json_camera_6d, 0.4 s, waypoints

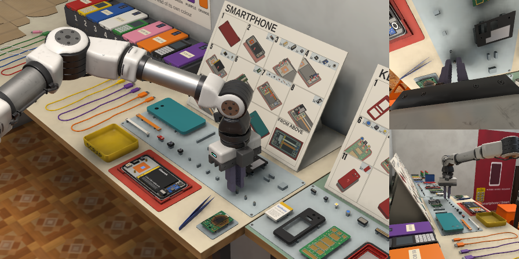R 93 122 1465, 5 83 56, 82 -35 45, 13. Camera 949, -5 -83 -56
{"arm": {"position": [0.093, 0.122, 1.465], "rotation": [-0.570, -0.437, 0.696, 0.820, -0.351, 0.451], "gripper": 0.013}}

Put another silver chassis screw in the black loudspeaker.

{"arm": {"position": [0.094, 0.122, 1.466], "rotation": [-0.312, -0.526, 0.791, 0.949, -0.209, 0.236], "gripper": 0.013}}
